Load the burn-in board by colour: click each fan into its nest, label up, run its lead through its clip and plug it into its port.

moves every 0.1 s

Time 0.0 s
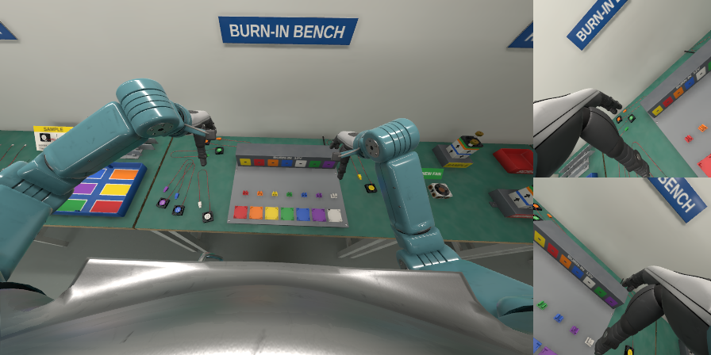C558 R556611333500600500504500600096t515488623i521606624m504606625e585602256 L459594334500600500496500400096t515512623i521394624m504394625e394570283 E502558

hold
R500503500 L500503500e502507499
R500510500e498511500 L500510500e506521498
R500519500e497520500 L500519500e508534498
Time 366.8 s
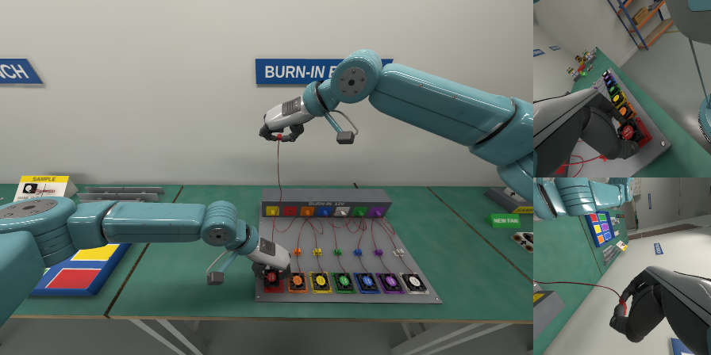C537 R508551356494581558400492501002t518534606i519556608m507545563e592529291 L505620301504600500400504501024t514484624i515434625m507455563e410560292 E500537

hold
hold
hold
hold
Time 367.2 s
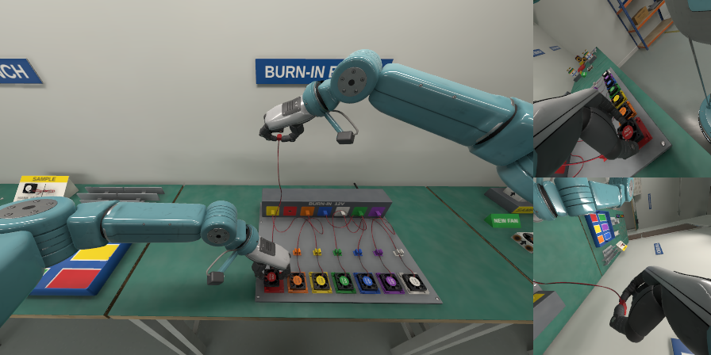C537 R508551356494581558400492501002t518534606i519556608m507545563e592529291 L505620301504600500400504501024t514484624i515434625m507455563e410560292 E500537

L501501500500499500500
L502504501
L504507500500499500500
L504509500500499500500
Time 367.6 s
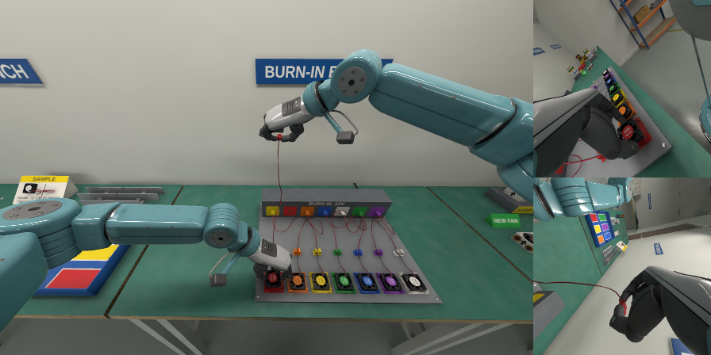C537 R508551356494581558400492501002t518534606i519556608m507545563e592530291 L506622301504600500400504500024t514484624i515434625m507455563e411561292 E500537

L503509500500499500500
L502508500500499500500
L501506500
L500504500t500491499i501508499
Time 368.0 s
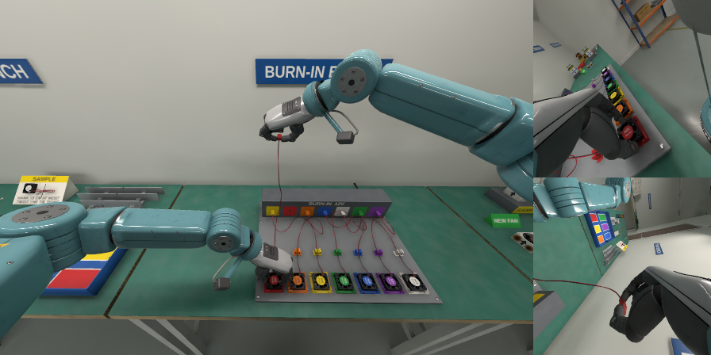C537 R508551356494581558400492501002t518534606i519556608m507545563e592530291 L507625301504600500400504499024t514484624i515434625m507455563e412564292 E500537

Lt500497500i500503500
Lt500501500i500499500
Lt500501500
Lt500502500i500498500
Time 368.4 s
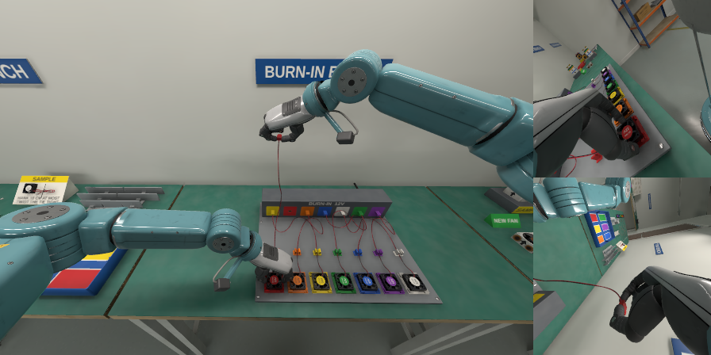C537 R508551356494581558400492501002t518534606i519556608m507545563e592529291 L507625301503600500400503499027t513486624i515432626m507455563e412564291 E500537

Lt500502500i500498500
Lt501505500i500493500m500500502
Lt501503500i500491500m500501506
Lt501500500
